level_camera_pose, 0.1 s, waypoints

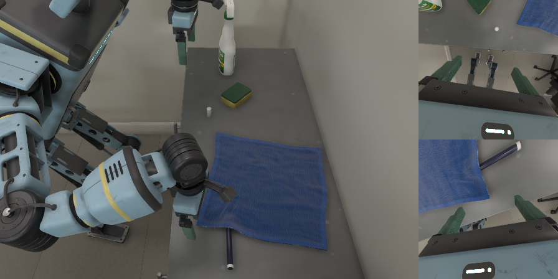R -23 673 375, 9 100 2, -22 4 -98, 110. L -59 514 807, 0 100 0, -15 0 -99, 110. Camera 753, 0 75 66, 100 -1 0
R494668344509600502478504402110 L485629452500600500485500401110

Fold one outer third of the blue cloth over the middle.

R497668345509600499480501402110
